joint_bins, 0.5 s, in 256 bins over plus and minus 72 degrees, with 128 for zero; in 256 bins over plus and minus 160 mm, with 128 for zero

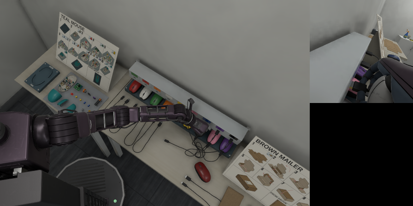R joints 28 28 96 66 -48 -45 55, 137 -732 132, 18 -36 -92, -74 -67 12, 2, tips 12 29 89, 15 50 92, 6 37 57, -8 34 51, -16 29 49. Torso joints 799. Base. Camera -248 -398 1293, 43 -9 -90, -16 -99 2

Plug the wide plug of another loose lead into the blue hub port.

131 128 128 126 120 128 137 0 128 128 128 128 128 128 128 128 128 128 128 128 128 128 128 128 128 128 128
